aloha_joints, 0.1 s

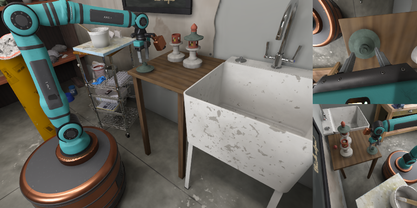R joints 9 -3 108 0 75 66, 611 -90 917, 0 0 -100, 97 26 0, 58. Camera -43 -983 1326, 52 64 -57, 74 -67 -7
[0.161, -0.056, 1.880, -0.002, 1.312, 1.152, 0.53]

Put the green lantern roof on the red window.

[0.161, -0.057, 1.888, -0.003, 1.305, 1.154, 0.53]
